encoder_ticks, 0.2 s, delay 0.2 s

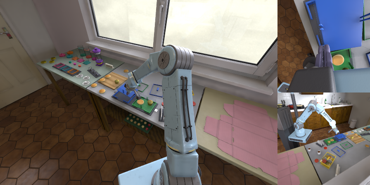R joints 19 38 27 104 -22 24 -28, 634 44 896, 36 19 -91, 58 -81 6, 2. Torso joints 467. Base. Head -18 42. Camera 19 159 1461, 71 -23 -67, -31 -95 0
2260,2476,2361,3232,1803,2317,1729,2,467,0,0,2048,1844,2525

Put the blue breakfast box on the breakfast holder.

2230,2510,2355,3232,1790,2278,1726,0,467,0,0,2048,1843,2525
